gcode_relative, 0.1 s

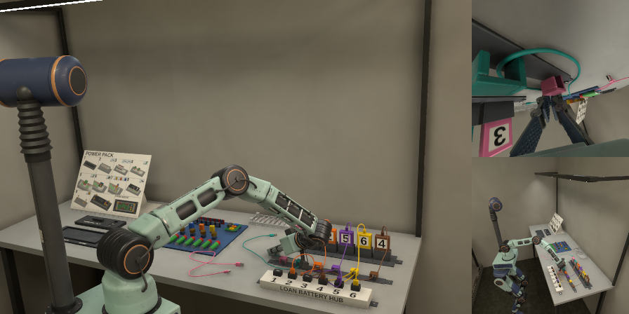R 670 18 870, 22 82 -53, -97 25 0, 5. Base. Camera -588 -906 1644, 73 63 -26, 64 -77 -6

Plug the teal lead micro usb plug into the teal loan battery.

G91 G1 X0.0 Y0.0 Z0.0 A0.0 B0.0 C0.0 S3.7
